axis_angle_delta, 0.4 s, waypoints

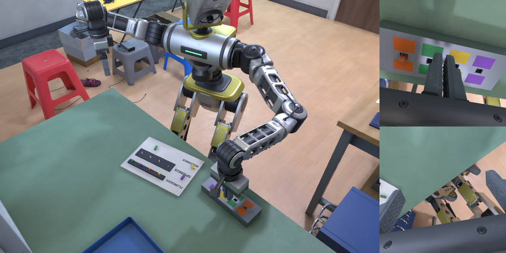R 326 -271 257, 0 0 -100, -68 -74 0, 110. L 510 346 61, -8 3 -100, -29 -96 0, 4. Base. Camera 1056 518 879, -64 -36 -68, -49 87 -1

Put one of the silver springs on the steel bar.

right position: 0.0 0.0 0.0
left position: 0.0 -0.5 -1.0; rotation: 0.27 0.95 -0.15 0.9; gripper: 0.6
base: 0.0 0.0 0.0
